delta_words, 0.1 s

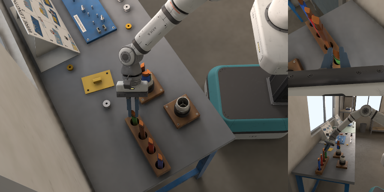R -88 1140 446, -1 71 -70, -100 0 1, 15. Camera 1268, -4 91 41, 100 4 0

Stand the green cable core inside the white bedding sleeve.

R up 23 tipaway 0 close 14
